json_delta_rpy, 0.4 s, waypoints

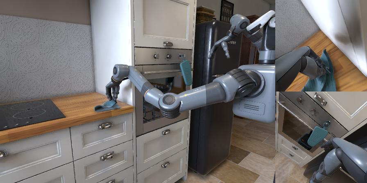R 344 -130 1216, 0 0 -100, 100 0 0, 96, tips 17 -13 122, 29 106 123, 6 107 125, -18 107 121. L 693 477 962, 8 -2 -100, -100 -5 -8, 0, tips 16 -37 124, 24 -53 126, 6 -54 124, -13 -48 121. Camera -194 946 1201, 79 -58 -19, -60 -80 -1

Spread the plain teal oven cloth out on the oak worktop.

{"right": {"position": {"x": -0.3, "y": -0.3, "z": -0.1}}, "left": {"position": {"x": 0.8, "y": 2.3, "z": 4.7}, "rotation": {"roll": -0.1, "pitch": -0.3, "yaw": -0.4}, "thumb": {"thumb_x": 1.9, "thumb_y": -13.2, "thumb_z": -4.3}, "index": {"index_x": -0.9, "index_y": 8.3, "index_z": -3.0}, "middle": {"middle_x": 0.0, "middle_y": 2.9, "middle_z": -1.3}, "ring": {"ring_x": 0.2, "ring_y": 0.1, "ring_z": -0.1}}}
